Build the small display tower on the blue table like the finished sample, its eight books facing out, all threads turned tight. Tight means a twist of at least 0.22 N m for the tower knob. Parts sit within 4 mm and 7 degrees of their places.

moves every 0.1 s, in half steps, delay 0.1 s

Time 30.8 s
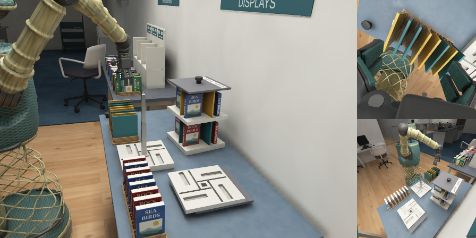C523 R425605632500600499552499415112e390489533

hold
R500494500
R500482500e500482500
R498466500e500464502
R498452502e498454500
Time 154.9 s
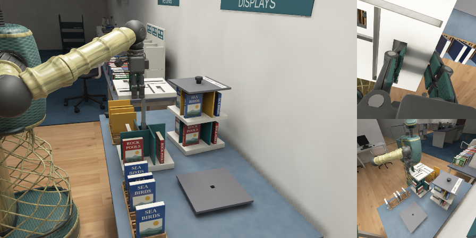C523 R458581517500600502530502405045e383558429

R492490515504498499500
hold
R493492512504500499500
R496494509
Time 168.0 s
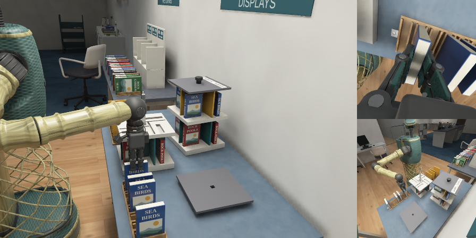C523 R460644481499600499530500405020e359584418

hold
R499498502
R499480502
R499456502
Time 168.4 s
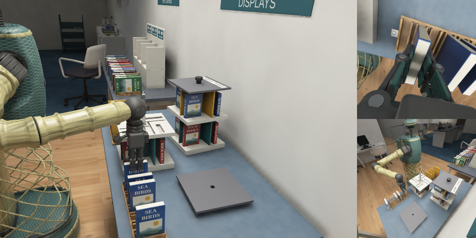C523 R460643481499600499530499405020e359584418

R499428504500498500500
R500402508500494500500
R505390517500484500500
R508388529500474500500
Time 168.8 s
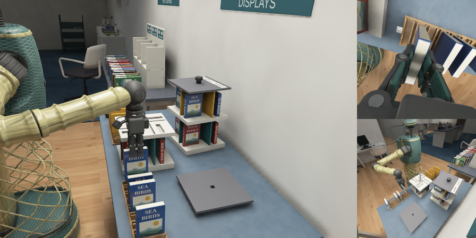C523 R460626482499600500533500406020e360583418

R514390542501460502500
R517396555500446500500
R523410570502432499500
R528424579502420499500
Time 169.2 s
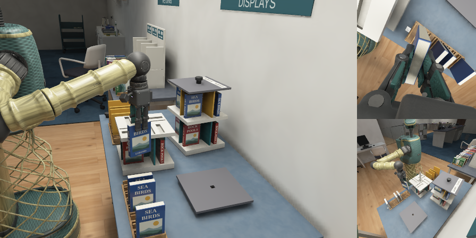C523 R464603492499600500563501423020e369574421

R530442585502416499500
R530458585502414499500
R530468585502412501500
R531472583502412501500
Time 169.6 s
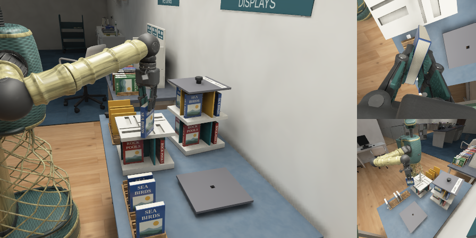C523 R470591510498600501597502477020e383559429

R532476580502412499500
R532476578502412499500
R529474577501412502500e554458554
R527474576501412502500
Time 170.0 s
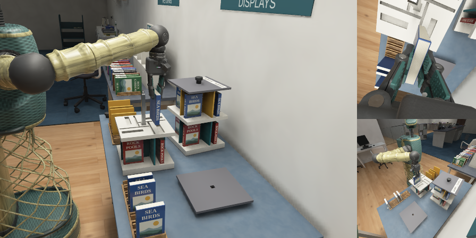C523 R477585529496600499591504542020e396546440

R517476576501414502500
R501470581500414500500
R484468583500412500500e534470547
R471470585498412501500e531476543
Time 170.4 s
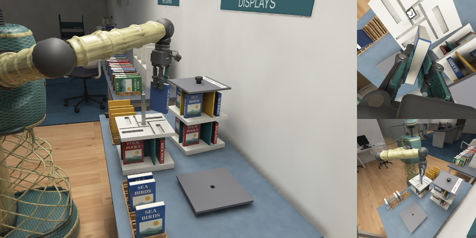C523 R479579546495600496546506589020e407537453

R464486578498414501500e527484538
R463506570498418501500e523490531
R469546554498436501500e520506521
R478578539500456500500
